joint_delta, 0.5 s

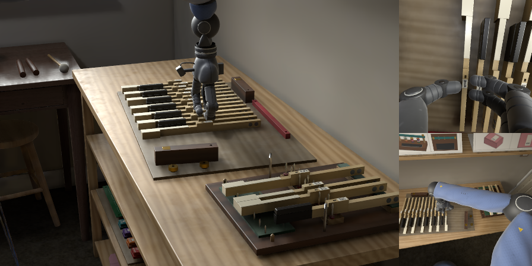R joints 102 37 -114 101 -72 6 69, 773 -210 54, 0 0 -100, 9 100 0, 14, tips 0 -19 158, 15 17 160, -15 17 160. Torso joints 678. Base. Camera 173 -1884 714, 30 88 -37, 94 -33 -1

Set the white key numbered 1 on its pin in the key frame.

R495499499498503497499501t500500500i500500500m500500500 B500500500
